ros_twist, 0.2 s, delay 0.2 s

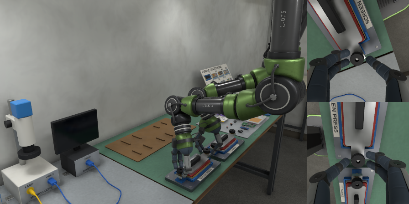R 335 50 62, 5 2 -100, 99 15 5, 35, tips 0 -27 145, 12 25 147, -12 26 147. L 330 247 63, 8 -4 -100, -84 53 -9, 34, tips 0 26 145, 12 -25 146, -12 -25 147. Base. Camera -114 898 569, 63 -71 -30, -75 -66 -1

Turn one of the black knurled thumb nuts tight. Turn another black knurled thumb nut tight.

right_twist: {linear: {x: 0.003, y: -0.005, z: 0.000}, angular: {x: 0.01, y: 0.01, z: 2.15}}
right_gripper: {position: 0.035}
right_thumb: {thumb_x: 0.000, thumb_y: 0.000, thumb_z: 0.000}
right_index: {index_x: 0.000, index_y: 0.000, index_z: 0.000}
right_middle: {middle_x: 0.000, middle_y: 0.000, middle_z: 0.000}
left_twist: {linear: {x: 0.000, y: -0.006, z: 0.001}, angular: {x: -0.01, y: 0.05, z: 2.11}}
left_gripper: {position: 0.034}
left_thumb: {thumb_x: 0.000, thumb_y: 0.000, thumb_z: 0.000}
left_index: {index_x: 0.000, index_y: 0.000, index_z: 0.000}
left_middle: {middle_x: 0.000, middle_y: 0.000, middle_z: 0.000}
cmd_vel: {linear: {x: 0.000, y: 0.000}, angular: {z: 0.00}}
